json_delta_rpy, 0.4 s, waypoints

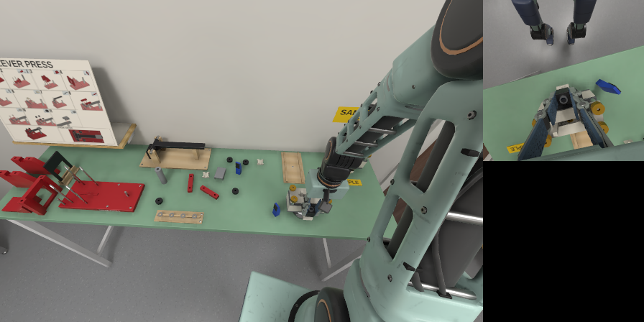R 355 24 86, -1 0 -100, -23 97 0, 27. Base. Camera -7 157 712, 61 18 -77, 29 -96 0

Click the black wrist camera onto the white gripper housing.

{"arm": {"position": {"x": 0.0, "y": 0.0, "z": -6.0}, "grip": 0.13}, "base": {"forward": 0.6, "left": 0.2, "turn_left": 0.0}}
